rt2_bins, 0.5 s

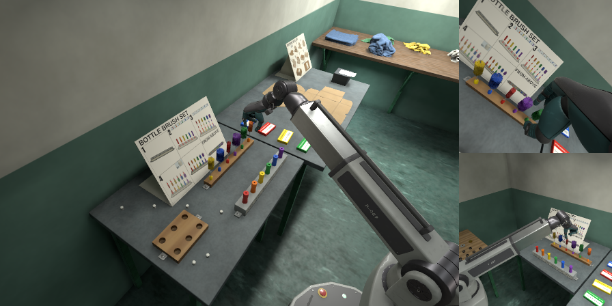R 762 -230 228, -1 -1 -100, 100 4 -1, 18, tips 15 21 122, 15 74 123, 6 36 87, -9 32 78, -18 32 70. Base. Camera 353 583 874, 39 -64 -66, -82 -57 6

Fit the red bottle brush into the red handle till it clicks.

0 173 169 129 130 128 145 205 128 128 128 128 128 128 128 128 128 128 128 128 128 128 128 128 128 128
